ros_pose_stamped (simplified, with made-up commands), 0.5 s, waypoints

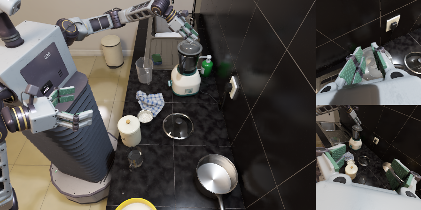R 433 -189 497, 52 78 -36, 83 -55 1, 112. L 666 468 385, 75 9 -66, 11 -99 -1, 26. Camera 771 -491 959, -19 61 -77, 96 29 -1
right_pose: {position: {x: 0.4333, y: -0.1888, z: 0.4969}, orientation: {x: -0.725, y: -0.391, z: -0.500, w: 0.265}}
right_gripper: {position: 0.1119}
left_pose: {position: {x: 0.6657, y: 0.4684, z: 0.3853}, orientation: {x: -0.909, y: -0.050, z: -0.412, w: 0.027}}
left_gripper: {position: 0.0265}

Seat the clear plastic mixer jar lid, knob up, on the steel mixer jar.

right_pose: {position: {x: 0.4326, y: -0.1896, z: 0.4970}, orientation: {x: -0.725, y: -0.391, z: -0.501, w: 0.265}}
left_pose: {position: {x: 0.6671, y: 0.4683, z: 0.3626}, orientation: {x: -0.912, y: -0.051, z: -0.407, w: 0.026}}
left_gripper: {position: 0.0000}
